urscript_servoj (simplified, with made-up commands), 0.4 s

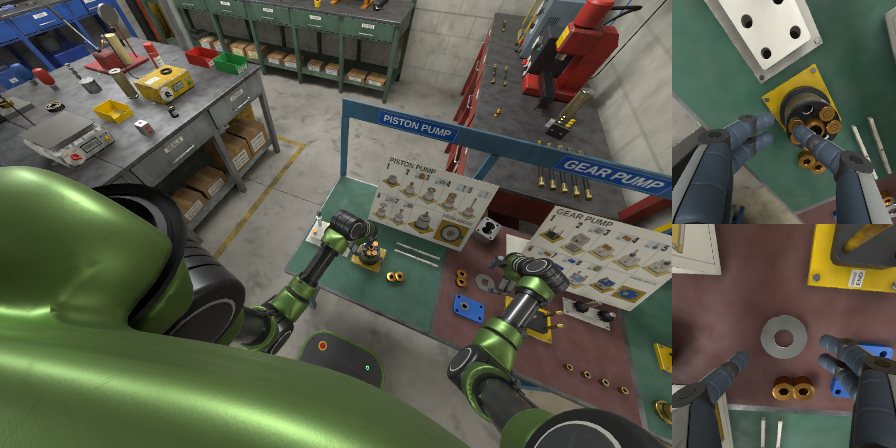R joints 25 14 83 23 -64 142, 583 -408 881, 0 0 -100, -99 -16 -1, 76, tips 0 -47 145, 12 47 147, -12 46 147. L joints -14 -3 113 16 -71 157, 481 84 933, 2 -2 -100, 79 -61 3, 20, tips 0 19 145, 12 -19 147, -12 -19 147. Torso joints 709. Base. Camera 95 26 1701, 49 21 -85, 39 -92 0
right: servoj([0.4296, 0.2509, 1.4519, 0.4101, -1.1225, 2.4836])
right: rq_move(102)
right: set_thumb([0.000, -0.047, 0.145])
right: set_index([0.012, 0.047, 0.147])
right: set_middle([-0.012, 0.046, 0.147])
left: servoj([-0.2520, -0.0594, 1.9735, 0.2870, -1.2430, 2.7393])
left: rq_move(214)
left: set_thumb([0.000, 0.019, 0.145])
left: set_index([0.012, -0.019, 0.147])
left: set_middle([-0.012, -0.019, 0.147])
set_torso([0.709])
set_base([0.000, 0.000, 0.0000])

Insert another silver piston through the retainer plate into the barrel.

right: servoj([0.4269, 0.2554, 1.4458, 0.4076, -1.1213, 2.4858])
right: set_index([0.012, 0.047, 0.146])
left: servoj([-0.2502, -0.0675, 1.9044, 0.2916, -1.1827, 2.7169])
left: rq_move(213)
left: set_thumb([0.000, 0.020, 0.146])
left: set_index([0.012, -0.018, 0.147])
set_torso([0.708])
set_base([0.000, 0.000, 0.0001])
